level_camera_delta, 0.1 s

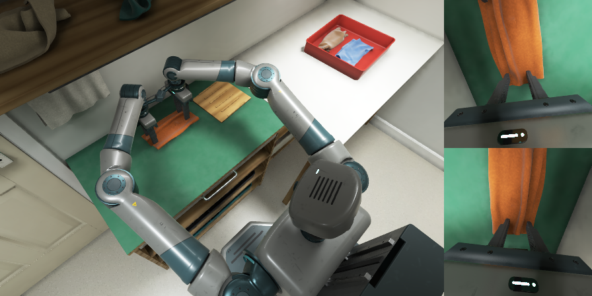R -177 888 733, 0 100 0, -67 0 74, 47. L -304 887 601, 0 100 0, 67 0 -74, 47. Base. Camera 903, 0 85 52, 100 0 0

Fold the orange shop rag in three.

R502504498500500500504 L502503498500500500504 B500500500
